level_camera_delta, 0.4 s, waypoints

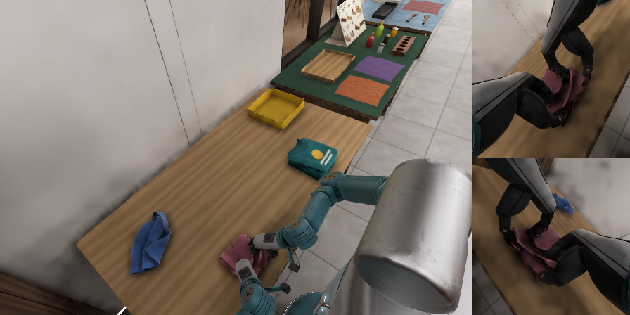R 33 881 309, -5 100 -7, -93 -2 36, 35, tips 15 22 124, 21 72 125, 4 72 125. L -19 882 237, 5 100 7, 47 3 -88, 35, tips 15 -22 124, 21 -72 125, 4 -72 125. Base. Camera 1719, -5 75 66, 100 7 0

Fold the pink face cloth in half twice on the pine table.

R500492500500500500499t500500500i500501500m500500499 L499492500500500500499t500500500i500499500m500499500 B500500500
